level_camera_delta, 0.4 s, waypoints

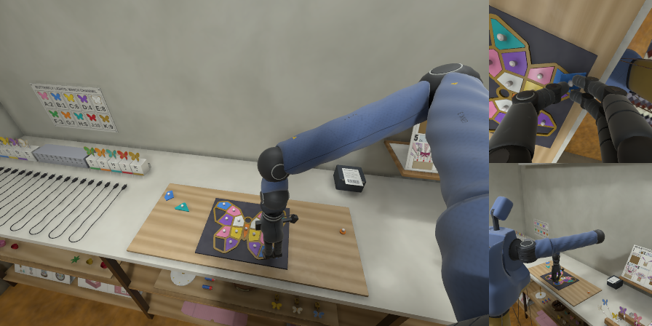R 82 711 419, 0 100 0, 15 0 -99, 2, tips 0 -14 176, 15 12 178, -15 9 177. Head -17 38. Camera 788, 0 62 78, 100 0 0

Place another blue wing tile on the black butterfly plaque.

R357500539501524500498t500502499i500498499m500501501
